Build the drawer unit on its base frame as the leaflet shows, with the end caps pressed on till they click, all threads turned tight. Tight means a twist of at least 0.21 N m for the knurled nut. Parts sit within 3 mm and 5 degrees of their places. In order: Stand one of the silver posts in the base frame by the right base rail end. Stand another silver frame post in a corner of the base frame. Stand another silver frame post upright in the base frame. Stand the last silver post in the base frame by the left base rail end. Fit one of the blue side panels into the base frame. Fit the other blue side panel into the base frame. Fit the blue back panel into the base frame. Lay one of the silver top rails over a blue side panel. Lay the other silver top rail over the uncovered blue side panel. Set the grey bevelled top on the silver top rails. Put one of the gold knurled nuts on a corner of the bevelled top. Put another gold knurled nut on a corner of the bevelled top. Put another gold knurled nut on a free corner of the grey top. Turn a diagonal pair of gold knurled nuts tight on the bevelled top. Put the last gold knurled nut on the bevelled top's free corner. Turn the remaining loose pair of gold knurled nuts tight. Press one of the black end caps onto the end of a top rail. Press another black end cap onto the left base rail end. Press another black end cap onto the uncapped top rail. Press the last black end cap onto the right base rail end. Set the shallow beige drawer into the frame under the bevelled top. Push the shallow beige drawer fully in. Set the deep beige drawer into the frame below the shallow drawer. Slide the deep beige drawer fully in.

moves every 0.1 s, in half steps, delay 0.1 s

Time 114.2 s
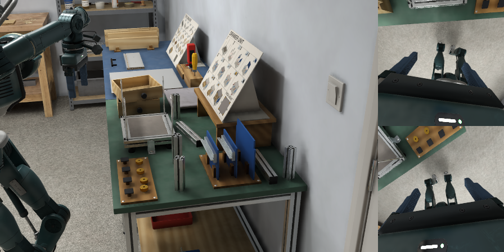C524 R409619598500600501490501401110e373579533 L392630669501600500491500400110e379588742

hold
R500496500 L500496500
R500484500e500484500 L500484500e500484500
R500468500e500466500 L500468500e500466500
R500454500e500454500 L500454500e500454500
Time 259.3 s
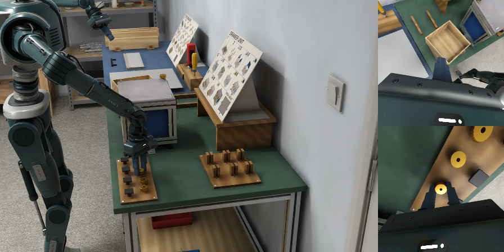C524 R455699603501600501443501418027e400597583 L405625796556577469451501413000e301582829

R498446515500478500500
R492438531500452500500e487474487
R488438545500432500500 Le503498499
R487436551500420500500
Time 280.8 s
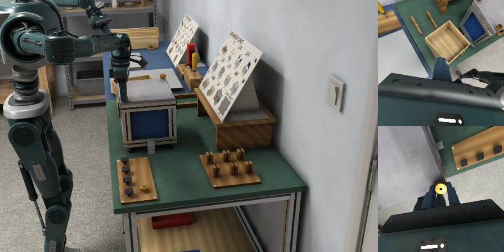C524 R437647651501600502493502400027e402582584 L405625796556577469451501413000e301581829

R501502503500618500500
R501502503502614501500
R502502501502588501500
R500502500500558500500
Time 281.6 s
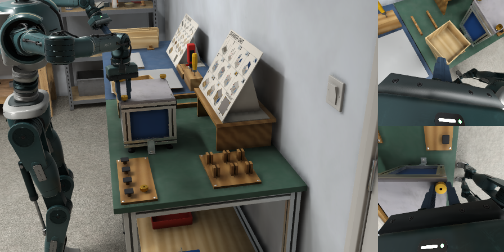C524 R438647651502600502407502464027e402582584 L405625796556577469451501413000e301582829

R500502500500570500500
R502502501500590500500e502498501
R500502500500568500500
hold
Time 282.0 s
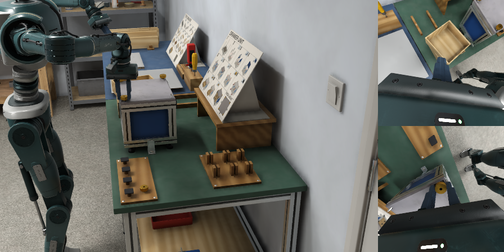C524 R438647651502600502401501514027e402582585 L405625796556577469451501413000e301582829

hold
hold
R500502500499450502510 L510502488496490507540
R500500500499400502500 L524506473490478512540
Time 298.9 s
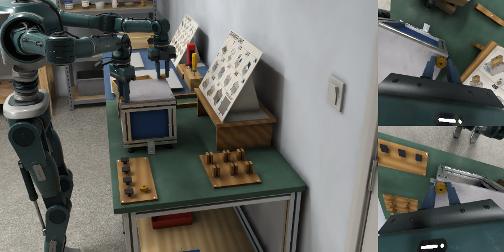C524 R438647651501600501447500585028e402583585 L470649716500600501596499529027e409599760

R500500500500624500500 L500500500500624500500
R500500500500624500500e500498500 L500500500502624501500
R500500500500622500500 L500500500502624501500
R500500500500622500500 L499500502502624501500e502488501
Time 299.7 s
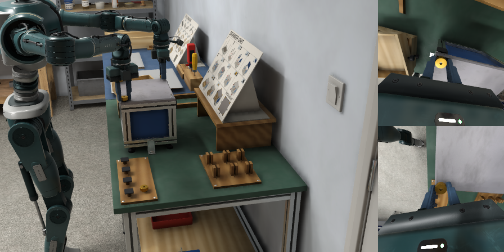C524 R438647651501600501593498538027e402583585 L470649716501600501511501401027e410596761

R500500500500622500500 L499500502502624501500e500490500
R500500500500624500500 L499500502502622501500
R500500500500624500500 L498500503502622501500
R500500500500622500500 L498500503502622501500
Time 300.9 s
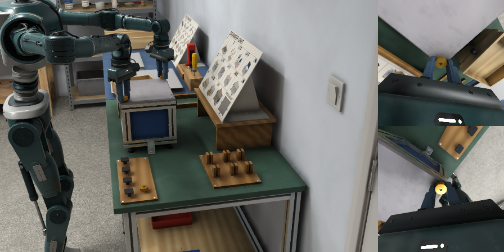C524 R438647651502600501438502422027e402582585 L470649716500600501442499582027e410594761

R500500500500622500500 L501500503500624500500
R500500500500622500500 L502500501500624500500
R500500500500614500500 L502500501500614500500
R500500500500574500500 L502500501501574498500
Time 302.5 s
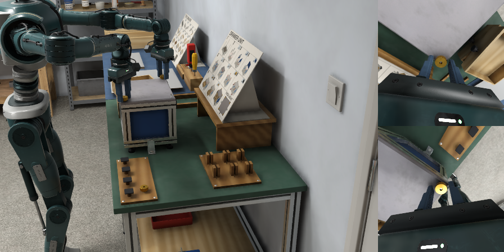C524 R438647651502600501459502409037e402583585 L470649716500600501431500572037e410594761

R500500500500376500500 L500500500500384500500
R500500500500376500500 L500500500500384500500
R501500498500376500500 L498500499500384500500
R501500498500376500500e500498500 L500500500500384500500e499502502
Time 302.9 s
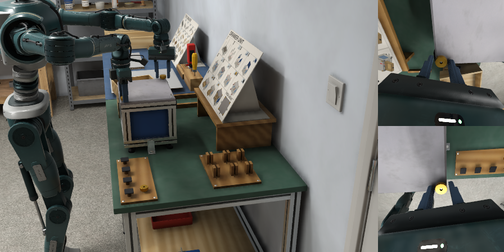C524 R438647651501600502545501411037e402583584 L470649717500600501400500497037e410594761

R500500500498374499500 L500500500500384500500
R500500500498374499500 L500500500500384500500
R500500500500374500500 L498500499500382500500
R500500500500374500500e500496500 L500500500500382500500e499500502
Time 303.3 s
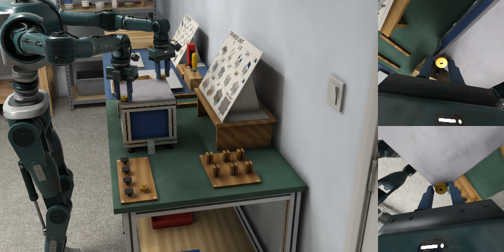C524 R438647651501600501598499480037e402583584 L470649717500600501435501424037e410595761

R500500500500374500500 L500500500500384500500
R500498500500374500500 L500500500500382500500
R500500500500376500500 L498500499498382499500
R500500500500376500500e502496501 L500500500500384500500e499502502
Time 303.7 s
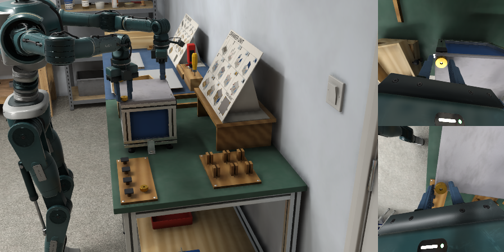C524 R438647651501600502577498564037e402583584 L470649716500600501513501401037e410596761

R500500500498374499500 L500500500500384500500
R502500501498374499500 L500500500500382500500
R500500500500374500500 L500500500500382500500
R500500500500374500500e500498500 L500500500500384500500e501500498
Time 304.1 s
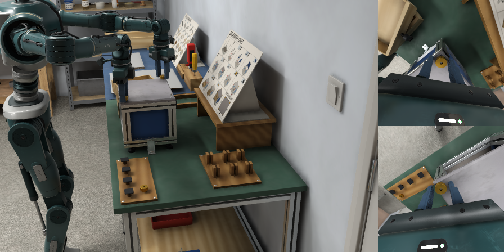C524 R438647651501600501499499600037e402583585 L470649716500600501582501443037e410597761

R500500500500374500500 L500500500500384500500
R500500500500382500500 L502498501501382498500
R500500500500424500500 L500500500500382500500
L500500500500392500500
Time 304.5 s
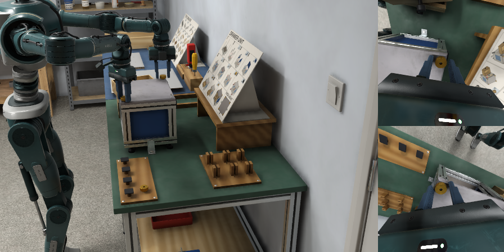C524 R438647651501600501424500565037e402583585 L470649716500600502597500523037e410598760

R500500500500496500500 L500500500500430500500
L500500500501472498500
hold
R500500500500500500500
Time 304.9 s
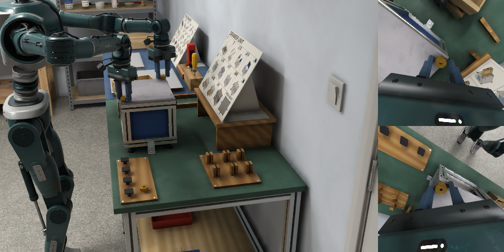C524 R438647651501600501421500561037e402583585 L470649716500600502580499560037e410599760

R500500500500508500482 L500502500500508500482
R500500500500550500500e500494500 L500502500499546502500
R500500500500596500500 L500502500499588502500
R500500500500620500500 L500500500500612500500e501486506
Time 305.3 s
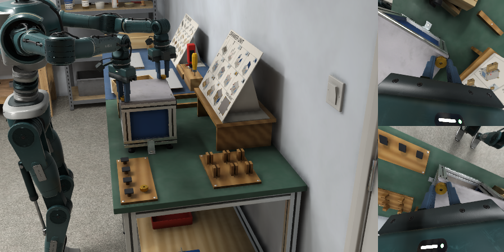C524 R438648651501600501437500578028e402583585 L470649716500600501591500542027e410599760

R500500500500624500500 L500500500500616500500
R500500500500624500500 L500500500500616500500
R500500500500626500500e500496500 L500500500500618500490
R500500500500626500500 L500500500500618500500
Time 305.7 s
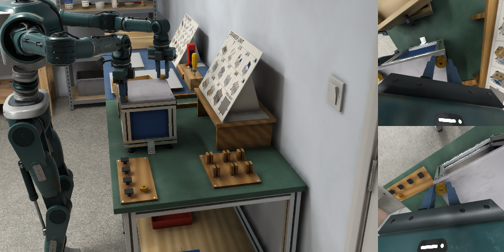C524 R438648651501600501520499598027e402583585 L470649716500600501593500462027e410597761

R500500500500620500500 L499500502500612500500
R501500498500592500500 L499500502500586500500
R501500498500564500500 L499500502500558500500
R501500498500546500500 L499500502500542500500
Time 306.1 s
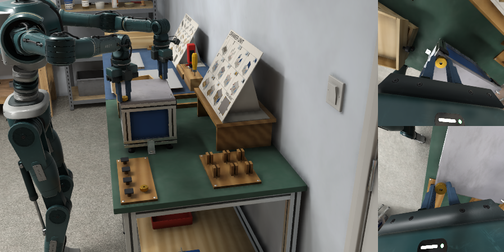C524 R438648651501600501581498559027e402583585 L470649716501600501546501411027e410597761

R501500498500542500500e498492499 L499500502500540500500
R501500498500542500500 L499500502500538500500e503490502
R501500498500548500500 L499500502500544500500
R501500498500574500500 L499500502502568501500
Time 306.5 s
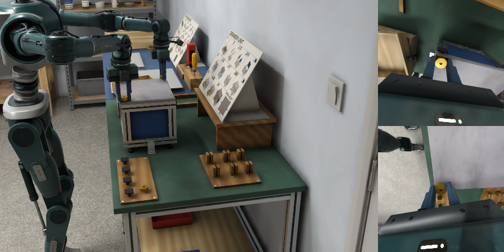C524 R438648651501600502595499531027e402582585 L470649716501600501519501402027e410596761

R501500498500604500500 L499500502502598501500
R501500498500622500500 L499500502502614501500
R500500500500620500500e500496500 L499500502502610501500
R500500500500592500500 L499500502500586500500
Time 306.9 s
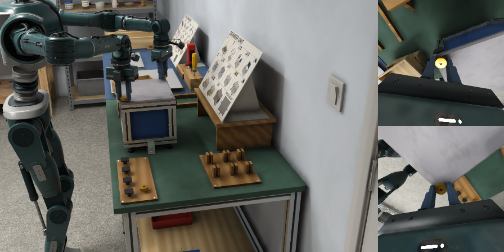C524 R438648651501600502591500459027e402583584 L470649716500600501453501412027e410596761

R498500499500562500500 L501500503500558500500
R498500499500546500500 L501500503502542501500
R498500499500542500500 L501500503502538501500
R498500499500540500500 L501500503501538498500
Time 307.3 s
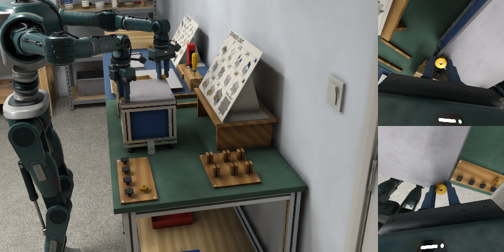C524 R438648651502600502564500423027e402583584 L470649716500600501421500439027e410595761

R500500500500484500500 L500500500500486500500
hold
hold
R500500500500500500500
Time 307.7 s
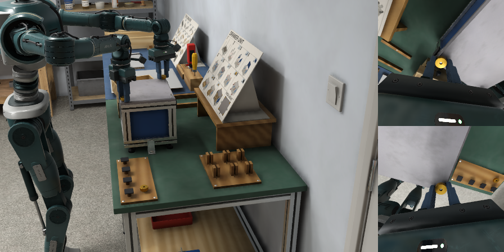C524 R438648651502600502566500425027e402583584 L470649716500600501422500437026e410596761

hold
R500500500500526500500
R500498500500570500500
R500498500499602502500e502494501
R500498500499614502500
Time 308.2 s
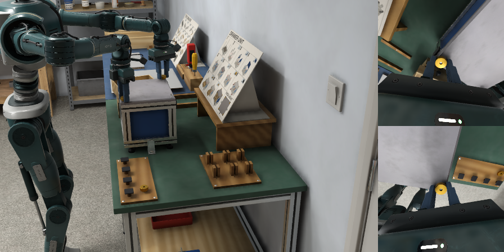C524 R438648651502600502548501412027e402583584 L470649716500600501422500437026e410596761

R500500500500478500500 L500500500
R500500500501430498490
hold
hold
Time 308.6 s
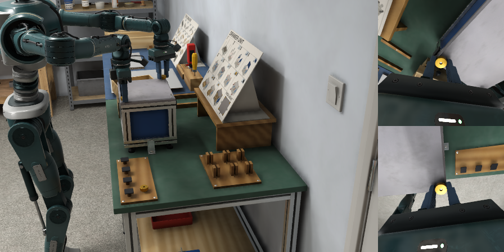C524 R438648651502600502536501407027e402583584 L470649716500600501423500437026e410596761

R500500500500500500500
R500500500500506500500 L500500500500506500500
R500500500500524500500 L500500500500526500500
R498498499499544502500 L499500502500546500500
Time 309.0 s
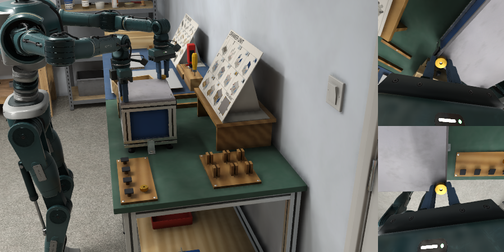C524 R438648651502600502537501407026e402583584 L470649716500600501421500439026e410596761

R498498499499556502500 L499500502500556500500
R498498499500558500500 L501502503500558500500
R500498500500558500500 L501502503501558498500
R500498500500552500500 L502500501501552498500
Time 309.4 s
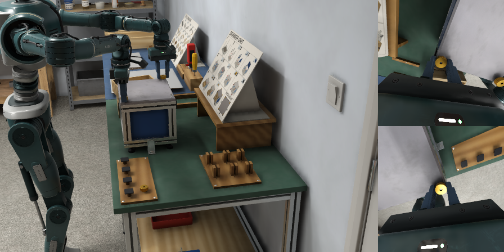C524 R438648651502600501501501400027e402584584 L470649716500600500404500472027e410596761

R500498500500534500500 L500500500500534500500
R500498500500516500500
L500500500
hold
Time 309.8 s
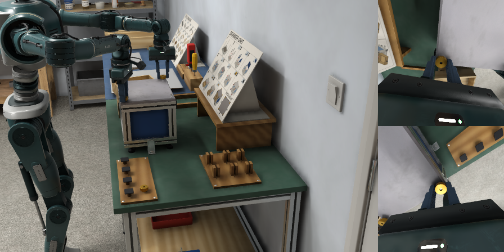C524 R438648651501600501482502402027e402584584 L470650716500600501400500491026e410596761

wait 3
R500496500
hold
hold
R500496500500512500500 L500500500502516501500
R500496500500524500500 L500502500503530499500
R500496500500530500500 L500502500501538498500
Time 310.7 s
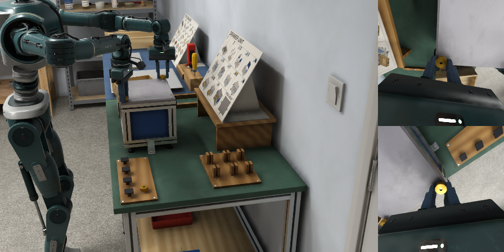C524 R438648651501600501477502403027e402584584 L470650716500600501400500498026e410596761

R500496500500528500500 L500502500500536500500e499494502
R500496500500518500500 L500502500500526500500
hold
hold
